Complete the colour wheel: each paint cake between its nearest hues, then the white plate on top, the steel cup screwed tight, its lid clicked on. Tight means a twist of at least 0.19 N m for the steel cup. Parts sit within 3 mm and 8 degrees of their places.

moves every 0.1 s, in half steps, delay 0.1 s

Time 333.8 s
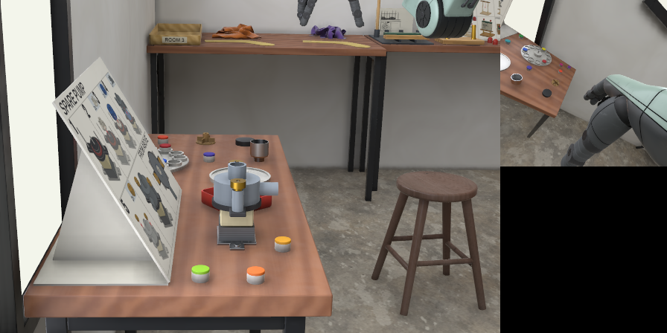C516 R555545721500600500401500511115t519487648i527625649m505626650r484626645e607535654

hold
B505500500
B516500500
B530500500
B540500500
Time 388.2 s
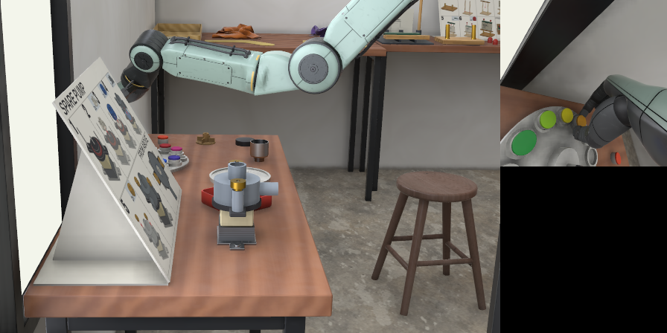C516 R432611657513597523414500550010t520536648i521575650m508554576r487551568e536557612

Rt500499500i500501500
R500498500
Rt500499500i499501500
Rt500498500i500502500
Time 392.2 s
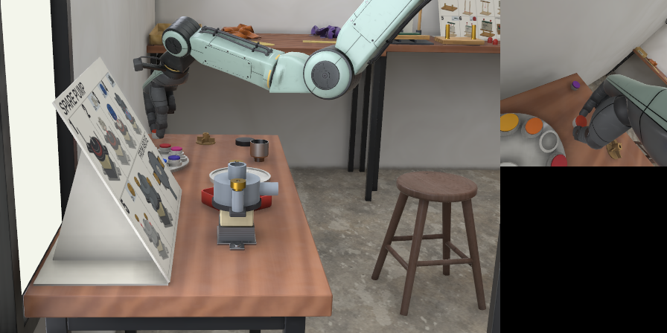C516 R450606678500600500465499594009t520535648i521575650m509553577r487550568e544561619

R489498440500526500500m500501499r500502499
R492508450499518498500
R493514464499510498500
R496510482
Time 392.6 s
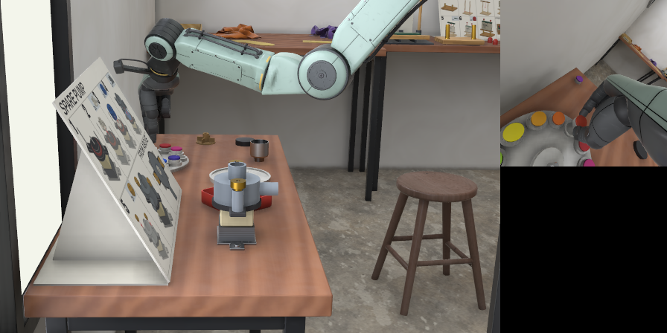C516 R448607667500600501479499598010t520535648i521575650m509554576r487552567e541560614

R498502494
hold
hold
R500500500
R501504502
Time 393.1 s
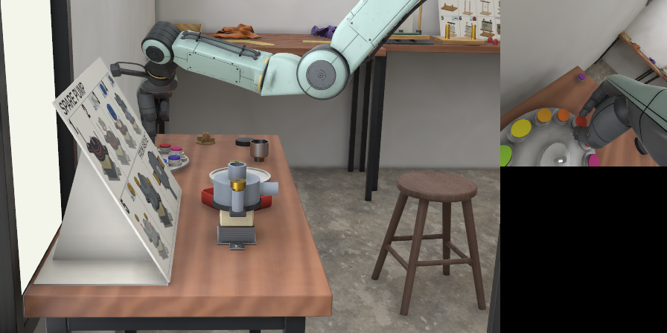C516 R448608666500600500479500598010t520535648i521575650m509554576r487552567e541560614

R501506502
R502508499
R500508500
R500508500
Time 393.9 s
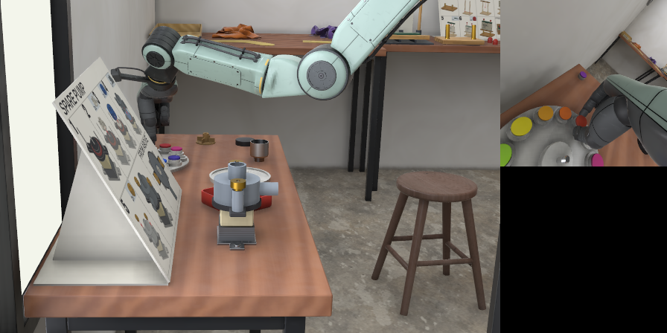C516 R448611666500600500479500598010t520535648i521575650m509554576r487552567e541560614

hold
hold
Rt501508498i501491497
R500500500t500503499i500497499
Rt500499500i500501500
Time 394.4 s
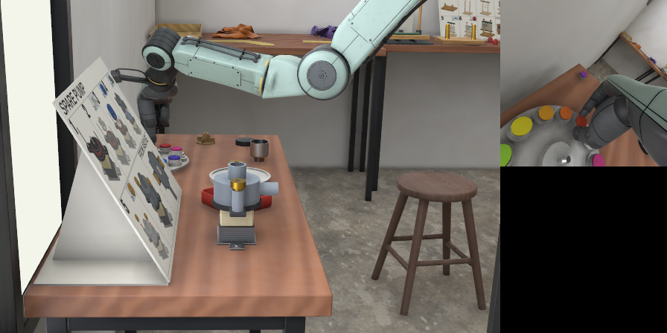C516 R448611667500600500479500598010t520535648i521576650m509554576r487552567e541560614

R500498500
Rt500499500i500501500
R500498500t500499500i500501500
R500494500t500497500i500503500
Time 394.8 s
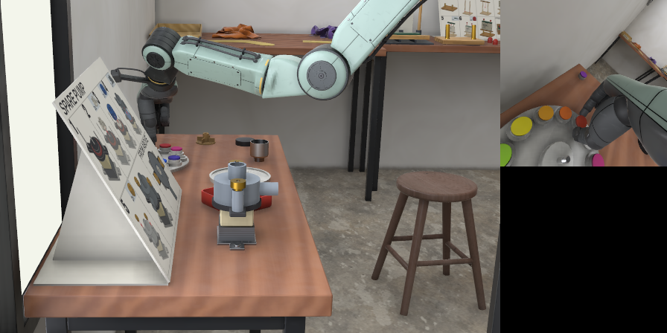C516 R448611666500600500479500598013t519533648i521577650m509554576r487552567e541560614

R500488500t500493500i499508500m500499504r500498503
R496478508499498503500t500493500i499508500m500499507r500497507
R490472521498496505500i499506500m500500507r500497508
R480472546498492507500m499500507r500498508
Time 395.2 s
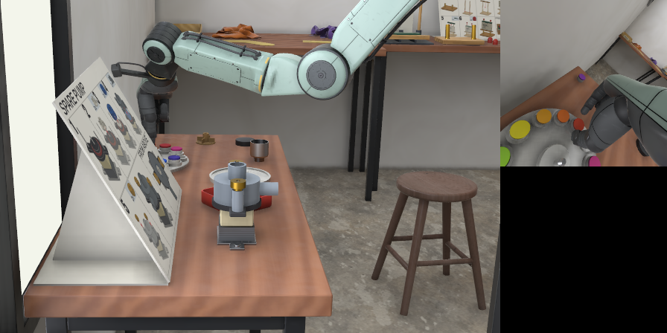C516 R447607668498600499478500597023t519526648i520586650m509553582r487549574e541560615

R471478566498486511500m499500507
R467486578495482515500m500499505r500500503
R463488584494482519500t500500501m500500503r500500502
R463492586492480520500
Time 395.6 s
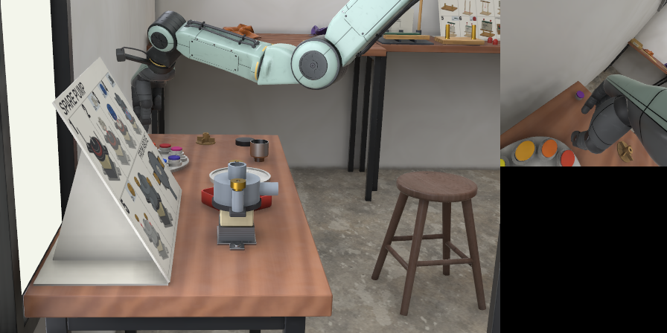C516 R439603684488599495466500594024t519526648i520587650m508552589r487548579e538555625

R464498583494480519500
R470508575495484517500
R475518560496490512500
R482526538496494508500
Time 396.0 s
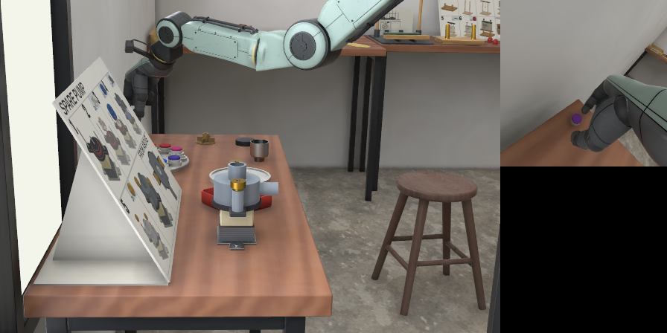C516 R432604700479597489455501589024t519526649i520587650m508552589r487548580e535547637

R490528521498496505500
R496518508
R499506503
hold
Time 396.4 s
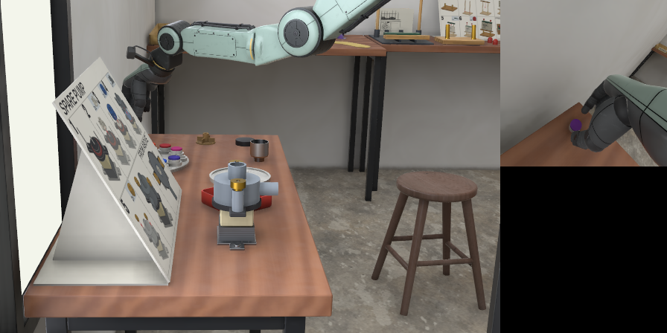C516 R431608703477597487453501588024t519526649i520587650m508552589r487548580e534543640

hold
hold
R495514498t500503500i499499500
R492528495t500506500i500495500
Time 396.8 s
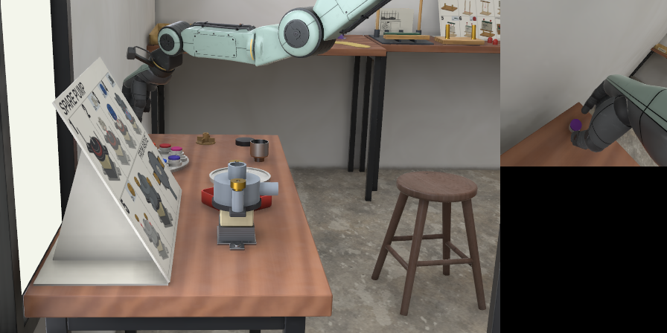C516 R430609703477597487453500588024t519527649i520587650m508552589r487548580e533543640

R494526496t500509500i500492500
R497516499t500505500i501489500
Rt500505500i500495500
Rt500504500i501495500
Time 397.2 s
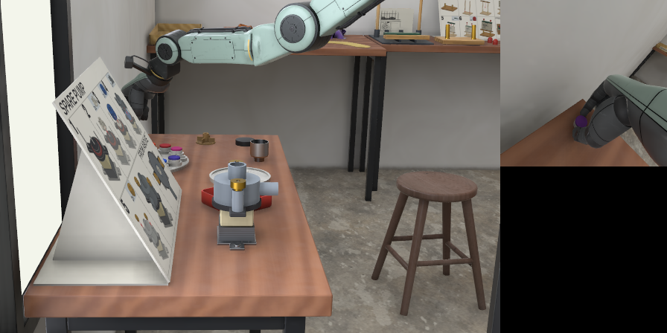C516 R429613703477597487453501588012t519534649i520577650m508552589r487548580e532541640

Rt500502500i500499500
Rt501504499i501494499r500500499
Rt501508497i502489497m500500496r500500497
Rt501512496i502486496r500500496
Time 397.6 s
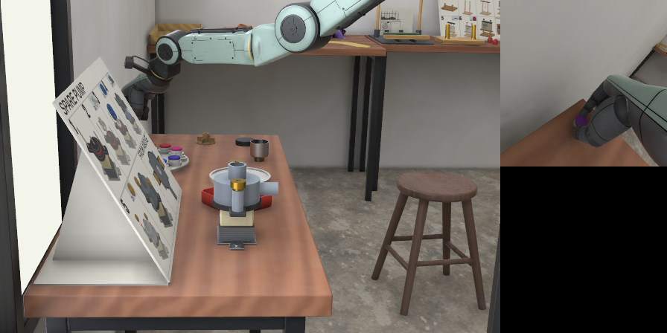C516 R429613702477597487453500588009t520536649i521576650m508553588r487548579e532541640

R502496499m500500496r500500496
R504478494500496500500t501513497m500500496r500500496
R510462486500490500500m500500496r500500497
R521462471500486500500m500500496r500500497
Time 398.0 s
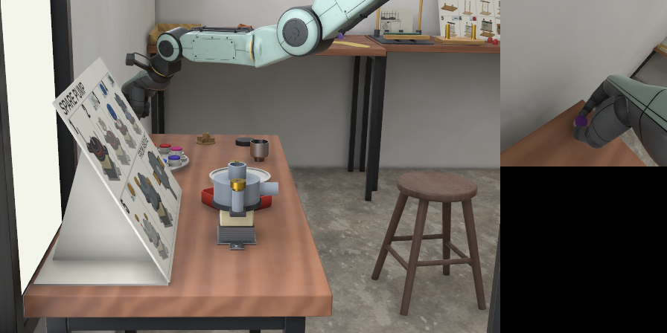C516 R430609701478597487450500587009t520536648i521575650m508553583r487548573e534545639

R534472458500482500500m500500496r500501497
R537478450500478500500
R543484442500472500500m500500497r500501497
R549490431497466499500m500501497
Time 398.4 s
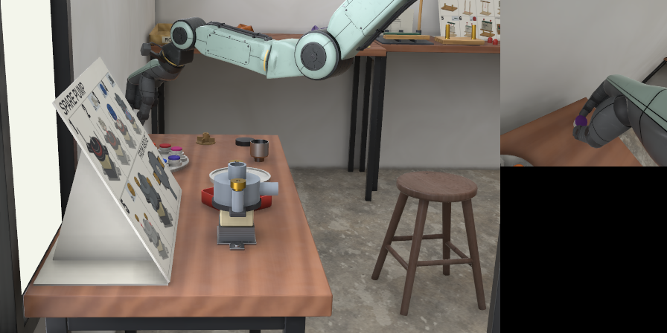C516 R438603690479597485437499578009t520536649i521575650m508553578r487549570e545557632

R554494427497462499500
R553494429498462501500r500502499
R552496428497462499500
R552496428497462499500
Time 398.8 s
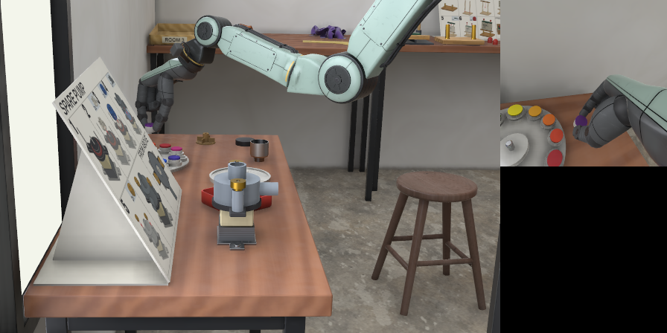C516 R450602674485597480418499557009t520536649i521575650m508554576r487551568e557566626

R553498425497462499500
R555502422497462499500
R551508424497466499500
R545518430497472499500
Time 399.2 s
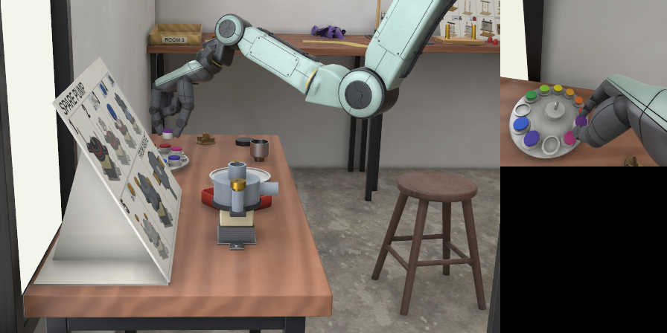C516 R462602658490597477406499534009t520536649i521575650m508554576r487551568e566572620

R529528447497480499500
R515532465497488499500
R505522483
hold
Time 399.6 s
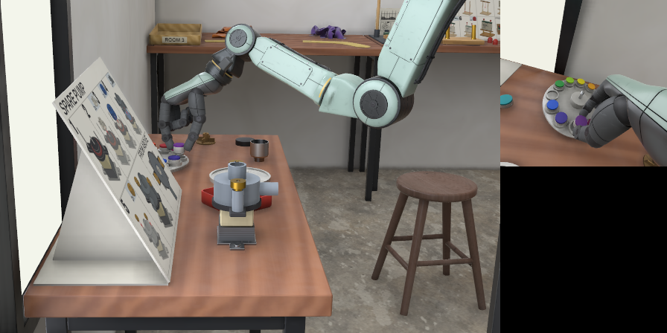C516 R466608649493597475403499524009t520536649i521575650m508554576r487551568e571575616

hold
R502500499
hold
R500504500
R500506500
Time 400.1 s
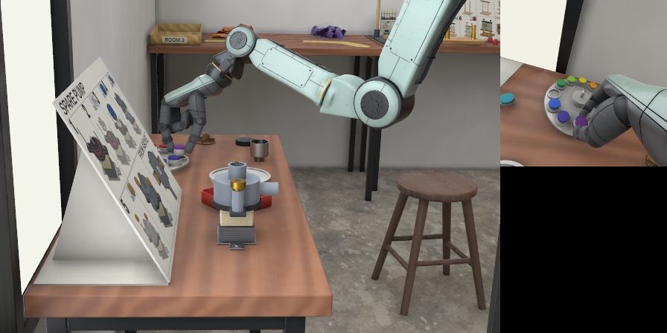C516 R467608649493597475403500524009t520536649i521575650m508554576r487551568e571575616

R500508500
R500508500
R500506500
R500506500
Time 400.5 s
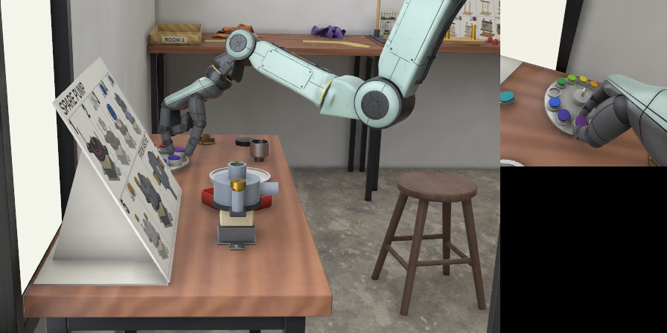C516 R467610649493596475403500524009t520536649i521575650m508554576r487551568e571575616

R500508500
R502508499
hold
R500502500
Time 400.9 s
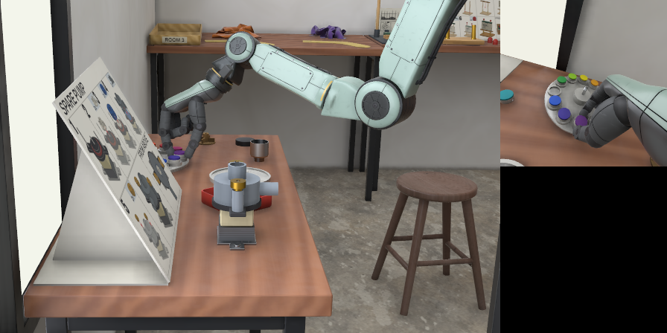C516 R467611649493596475403500524009t520536649i521575650m508554576r487551568e572575615

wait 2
Rt501510497i501490497r500500499
Rt500504499i500496499
R500500500t500499500i500501500r500500501
Rr500500501
R500500500t500499500i500501500
R500498500i500501500
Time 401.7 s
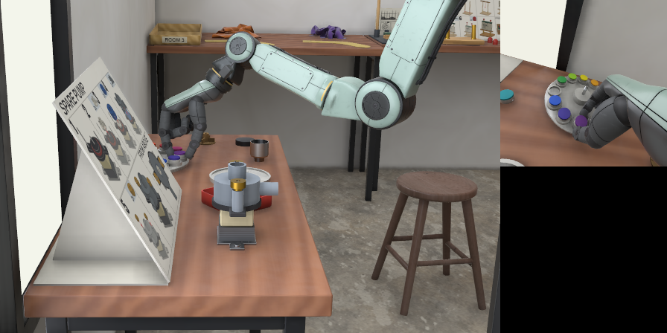C516 R467611649493597475403500524012t519534649i521577650m508554576r487551568e572575615

R500494500t500498500i499503500
R499490498t500494500i499507500m500500502r500499503
R498478488502498499500t500492500i499509500m500501505r500498506
R495470476504496499500i499506500m500499505r500497508
